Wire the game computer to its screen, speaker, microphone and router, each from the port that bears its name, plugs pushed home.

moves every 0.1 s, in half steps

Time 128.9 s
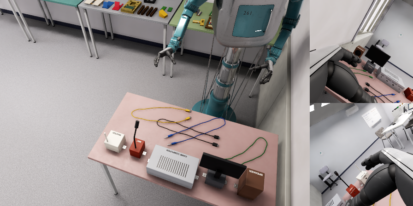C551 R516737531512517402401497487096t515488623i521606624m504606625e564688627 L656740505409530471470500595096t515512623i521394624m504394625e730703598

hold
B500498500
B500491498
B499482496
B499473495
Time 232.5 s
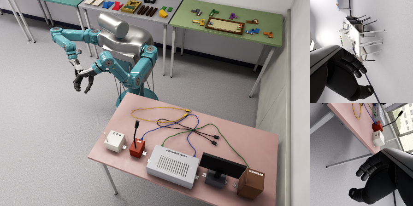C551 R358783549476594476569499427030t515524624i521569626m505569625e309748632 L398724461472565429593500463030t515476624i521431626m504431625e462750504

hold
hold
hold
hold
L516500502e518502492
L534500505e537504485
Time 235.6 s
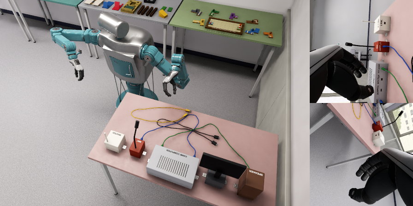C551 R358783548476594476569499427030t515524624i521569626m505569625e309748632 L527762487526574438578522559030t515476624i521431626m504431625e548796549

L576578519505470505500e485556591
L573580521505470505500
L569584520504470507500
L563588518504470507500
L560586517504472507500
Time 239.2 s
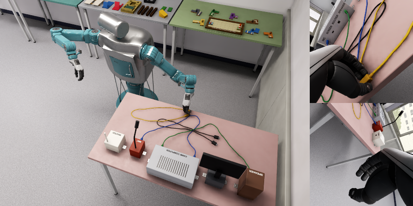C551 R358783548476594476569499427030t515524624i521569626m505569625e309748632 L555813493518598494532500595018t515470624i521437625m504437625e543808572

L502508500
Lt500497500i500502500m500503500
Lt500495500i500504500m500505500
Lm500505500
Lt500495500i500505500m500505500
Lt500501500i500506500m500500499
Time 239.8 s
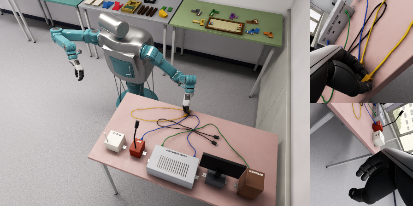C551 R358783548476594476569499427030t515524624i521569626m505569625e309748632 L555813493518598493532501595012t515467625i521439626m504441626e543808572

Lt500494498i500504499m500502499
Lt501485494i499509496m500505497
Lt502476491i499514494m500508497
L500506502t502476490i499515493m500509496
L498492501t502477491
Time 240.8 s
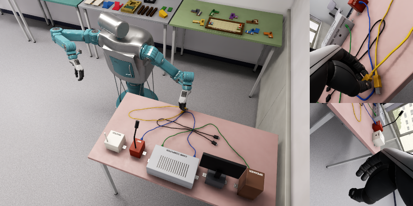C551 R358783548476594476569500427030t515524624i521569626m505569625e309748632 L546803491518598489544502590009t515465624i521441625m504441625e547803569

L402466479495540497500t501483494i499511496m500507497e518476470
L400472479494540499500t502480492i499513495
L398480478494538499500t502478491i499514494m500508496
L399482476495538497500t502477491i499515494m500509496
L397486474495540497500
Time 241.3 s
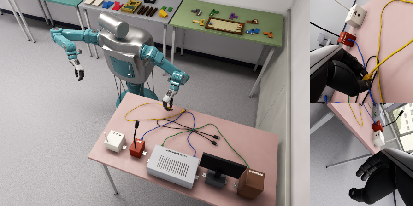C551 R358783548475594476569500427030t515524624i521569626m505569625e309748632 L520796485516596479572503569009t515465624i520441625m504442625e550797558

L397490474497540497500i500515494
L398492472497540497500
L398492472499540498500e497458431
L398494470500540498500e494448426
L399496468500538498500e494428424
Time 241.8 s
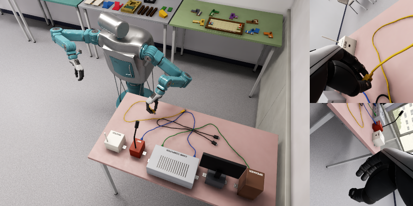C551 R358783548475594476569500427030t515524624i521569626m505569625e309748632 L492793477511596473592501538009t515465624i521441625m503442625e551785541

L411498469502534499500e493428432
L425498471502530500500e478450439
L429498470504528501500e456486437
L418500465506532501500
L407500460506536501500
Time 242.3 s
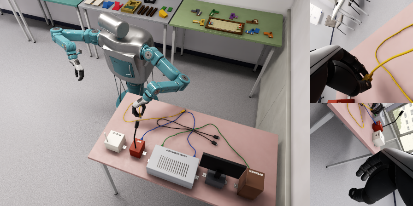C551 R358783548475594476569500427030t515524624i521569626m505569625e309748632 L471793469504597474599498510009t515465624i521441625m503442625e542776522

L404502457504538499500
L408502456504538499500
L420502457506540501500
L438502459506538501500
L458502469504532501500
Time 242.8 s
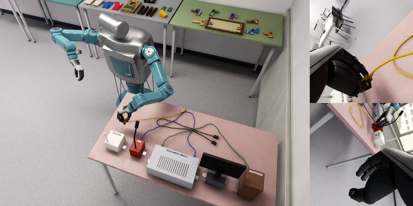C551 R358783548475594476569500427030t515524624i521569626m505569625e309748632 L448794458496598480597499474009t515465624i521441625m503442625e513778506

L475502477502524500500
L488502489502512500500
hold
Lt501481493i499513495m501507497
Lt500484494i499510496m501506497
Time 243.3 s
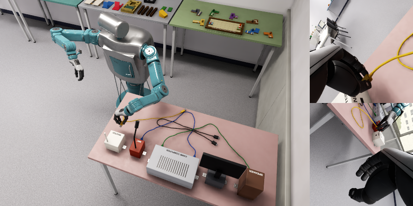C551 R358783548476594476569500427030t515524624i521569626m505569625e309748632 L445794455493598483593500464009t515465624i521441625m503442625e507775503

hold
hold
L500500498
hold
hold
L500502498
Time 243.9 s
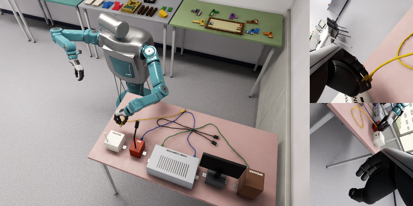C551 R358783548476594476569500427030t515524624i521569626m505569625e309748632 L445794455493598482593500464009t515466624i521441625m504441625e507775503

L498514491500502500500
L496530483
L494540476500504500500
L493542471498504500500
L490530473498504500500
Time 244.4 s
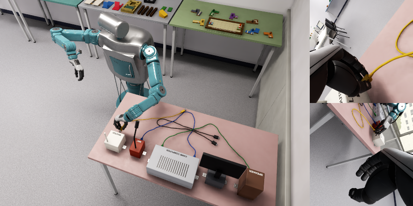C551 R358783548476594476569500427030t515524624i521569626m505569625e309748632 L444803449493598482592500461009t515466624i521441625m504441625e503776503

L493518478498504500500
L495508486
L496502491
L496500493t502484494
L498500493
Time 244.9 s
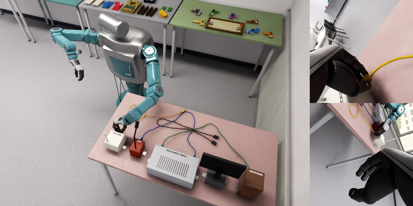C551 R358783548476594476569500427030t515524624i521569626m505569625e309748632 L442804446493598482592500460009t515466624i521441625m504441625e498774502

L498500493
L498498493
L500500494
Lt501483494i499511496
Lt501480493i499512495m501508497
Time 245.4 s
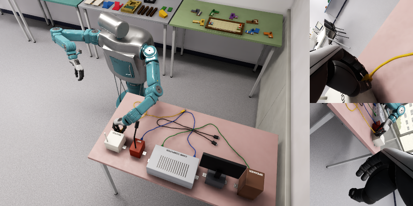C551 R358783548476594476569500427030t515524624i521569626m505569625e309748632 L442804445493598482592499460009t516465624i521441625m504441625e497773501

Lt502478492i499514495
Lt502473489i499518493m500510496
L499500489502496500500t504466483i499523490m500513494
L496500483t504465482i499524488m500514493
L499502479499510498500t504465482i499525488m501515493
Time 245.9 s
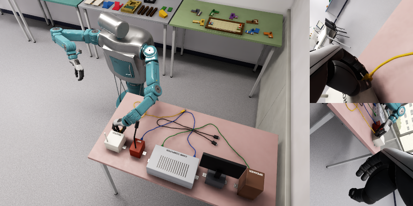C551 R358783549476594476569499427030t515524624i521569626m505569625e309748632 L442804444493598483592500460008t516464624i522441625m504441625e495772501

L503502482497522495500
L500500485500504502500
L497500489502484507500
L502502490500494502500
L503502488495514495500
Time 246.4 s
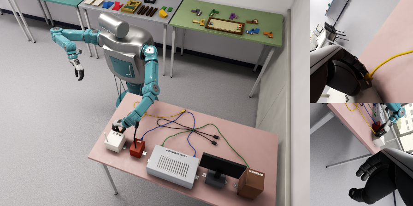C551 R358783549476594476569499427030t515524624i521569626m505569625e309748632 L441804442491598484590501455008t518464624i522441625m505442625e492769500

L501502490495502495500
L498500491498482500500
L502500490500492502500
L507502489500512502500
L507502489498514501500
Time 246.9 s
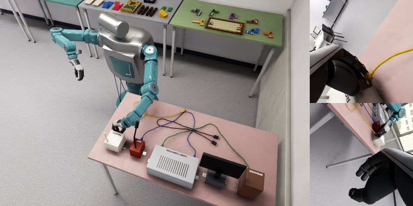C551 R358783549476594476569499427030t515524624i521569626m505569625e309748632 L441804442491598484588500453008t518464624i522440626m505442625e490767500

hold
L504502491498500500500t500466483i497527487
hold
hold
L503500495t499474488i498521491m499511495
L503500497t499491497i499507498m500504499
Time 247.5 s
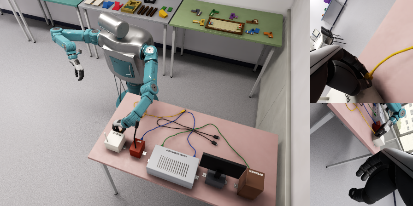C551 R358783549476594476569499427030t515524624i521569626m505569625e309748632 L441804442491598483588500452008t518463624i522440626m505442625e490767499

Lt500501500i500499500m501500500
Lt500501500i499499500m501499500
Lt500501500i500499500m500499500
Lt500502499i500499499m500498499
Li500499499
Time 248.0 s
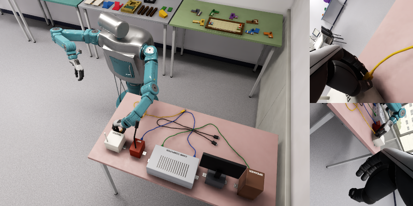C551 R358783548476594476569500427030t515524624i521569626m505569625e309748632 L441804442491598483588500452013t519466624i522436626m506438626e490767499

L502500499t500503500i500498499m500498499
L501496502t499505501i499497500m499496500
L503492505502498500500t498506501i499496500m499495500
L506490510503490503500t497510501i499492500m499491500
L508486517503480505500i500494500m499493500
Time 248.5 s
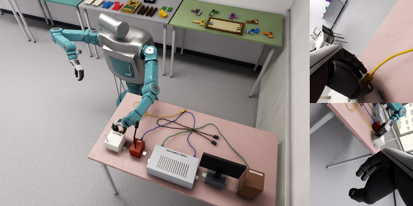C551 R358783548476594476569500427030t515524624i521569626m505569625e309748632 L442803443491598484589501455027t517473624i521431625m505432625e493768500

L519482523504470507500i500497500
L528478528504464509500
L541478533506462510500e590534527
L551478536506462510500
L558480533506462510500
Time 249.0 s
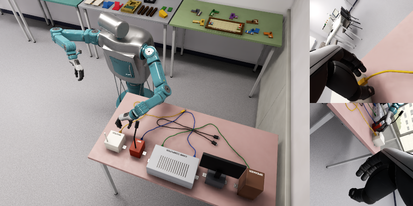C551 R358783548476594476569499427030t515524624i521569626m505569625e309748632 L451797450489598484599509485036t515478625i521428625m504427625e514779506

L561484530506462510500
L563486526506462510500
L565488527506464510500
L566492525508464510500
L566494523508462510500
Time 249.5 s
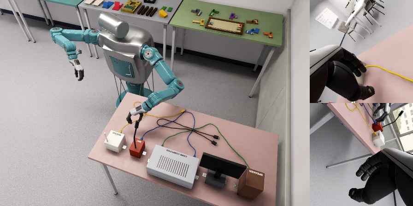C551 R358783548476594476569499427030t515524624i521569626m505569625e309748632 L468794458486598484596517520036t515478625i521428625m504427625e536780519

L566496523506462508500
L564496523506462508500e570476565
L564498525506462508500e550502564
L564500523506462510500e530530561
L566502523506462508500
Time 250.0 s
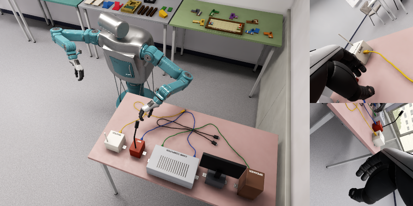C551 R358783548476594476569499427030t515524624i521569626m505569625e309748632 L484792464483597483581523553036t515478625i521428625m504427625e552779536

L568502524506462508500
L569502522506462508500
L569504522506462508500
L568506524506462508500
L568506526506460508500
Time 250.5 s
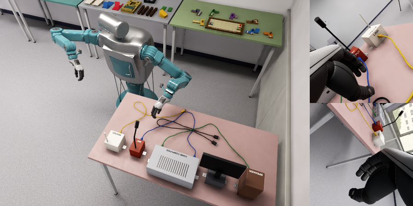C551 R358783548476594476569499427030t515524624i521569626m505569625e309748632 L502793470481596482556526579036t515478625i521428625m504427625e552792551

L566506525506460508500
L565506527506462508500
L565506527506462508500
L563506526506462508500
L563508528504462507500
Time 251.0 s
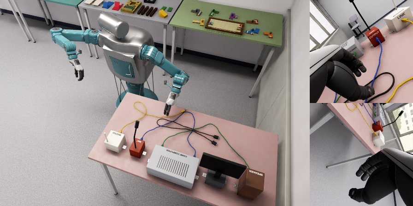C551 R358783548476594476569500427030t515524624i521569626m505569625e309748632 L520794478480596480522524594036t515478625i521428625m504427625e550800563

L563508528504462507500
L562510530506462508500
L561510530506462508500
L560510532506462508500
L560510534506462510500
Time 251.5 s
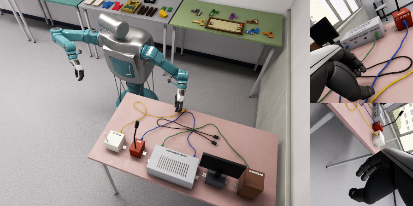C551 R358783548476594476569500427030t515524624i521569626m505569625e309748632 L536797486480595477486520597036t515478625i521428625m504427625e546804573

L559512536506462510500
L557512535506462508500
L550510531506462508500
L541508525504464507500
L529508518504468507500
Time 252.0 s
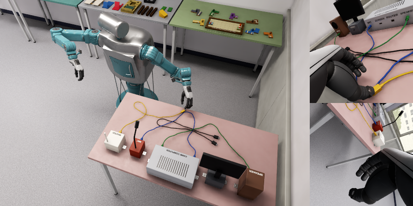C551 R358783548476594476569500427030t515524624i521569626m505569625e309748632 L550799494480595475453513587036t515478625i521428625m504427625e543807580

L519506513505474505500
L511502507
L503500503500496500500
hold
hold
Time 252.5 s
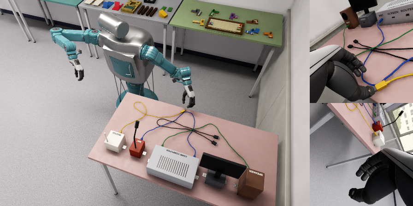C551 R358783548476594476569500427030t515524624i521569626m505569625e309748632 L553800496481595474442511581036t515478625i521428625m504427625e542808581

L493504494508500494500t500495500i500503500m500503500
L485508486516500486500t500493500i500505500m500505500
L480514481521500481500i500505500m500505500
L478520480526502478500i500505500m500505500
L478524480527502476500t500496499i500502500m500501500
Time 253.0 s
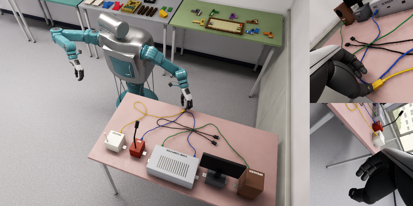C551 R358783548476594476569500427030t515524624i521569626m505569625e309748632 L549803493493599488443506582024t516472625i521433625m504433625e548802575

L480526482527500476500t500489497i499507498m500503499
L486524488522500479500t500498500i500502500m500501500
L493524494516500486500t500495499i500504499m500503499
L497524497510500492500t500504501i500498501m500499500
L498524500t500495498i500503499m500502499
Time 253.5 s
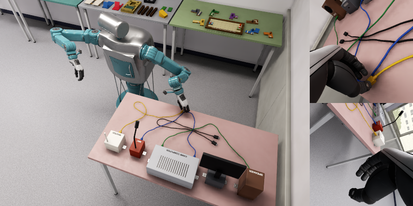C551 R358783548476594476569500427030t515524624i521569626m505569625e309748632 L547810491509599506444500583014t516466623i521438625m504435625e553796568

L497516503t499504501i500499501m500501501
L496506507t500499500i500501500m500501500
L493502513t500498500i500502500
L490500516t500503501i500499500m500501500
L487500517
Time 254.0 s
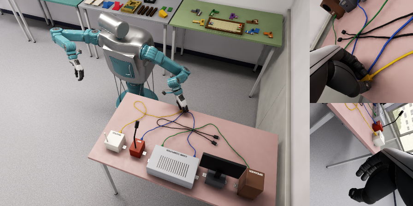C551 R358783548476594476569500427030t515524624i521569626m505569625e309748632 L545812493509599506444500583014t515466624i521438625m504436625e553797571

L490502514t500505501
L494500509t500502500
hold
L500500500
hold
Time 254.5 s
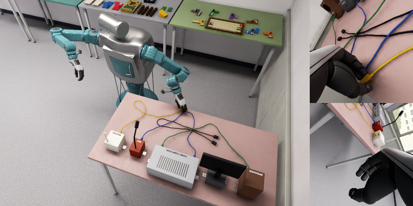C551 R358783548476594476569500427030t515524624i521569626m505569625e309748632 L544812495509599506444500583018t515470624i521437625m504437625e552798572

hold
L502504499500498500500
L503506497500496500500
L502508499500496500500
L500508500
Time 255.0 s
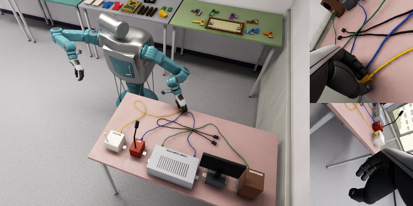C551 R358783548476594476569500427030t515524624i521569626m505569625e309748632 L544813495509599506442500582018t515470624i521437625m504437625e552798572

L500506500
hold
Lt500498500i500502500m500502500
Lt500495500i500503500m500504500
Li500504500m500505500
Lt500496500i500504500m500505500
Lt500501500i500505500m500499500
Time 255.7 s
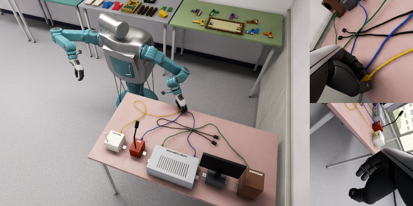C551 R358783548476594476569500427030t515524624i521569626m505569625e309748632 L544813495509599506442501581012t515467625i521439625m504441626e552798572

Lt500496499i500502499m500502499
Lt501486496i500507497m500505498
Lt502477492i499512495m500508497
Lt503475490i499514494m500509496
L500500500i499514495
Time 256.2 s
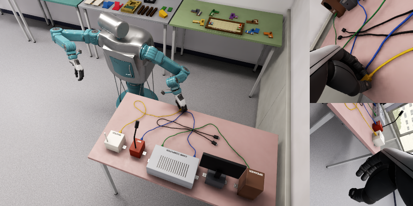C551 R358783548476594476569500427030t515524624i521569626m505569625e309748632 L544813495509599506442500582009t515465624i521441625m504441625e552798572

L500494500502502500500m501509496
L500484500501510504500
L498476500500518506500i499515494
L494470499499528510500
L491466496499534512500
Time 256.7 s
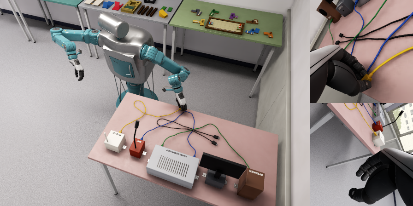C551 R358783548476594476569500427030t515524624i521569626m505569625e309748632 L544808495505600506453497588009t515464624i520440625m504441625e552797571

L487466495498534514500e505492497
L485468492498534514500
L482472491497536514500
L478476490497536514500
L474478487497534514500
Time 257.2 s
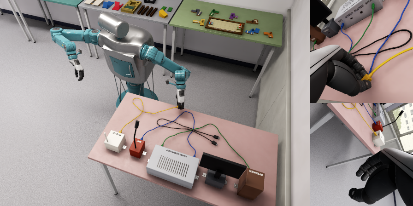C551 R358783548476594476569500427030t515524624i521569626m505569625e309748632 L539800493495600504484495599009t515464624i520440625m504441625e553796569

L474480487495534513500
L472482487492534515500
L470486486492534515500
L470488486492534515500
L470490486493534513500t501477491
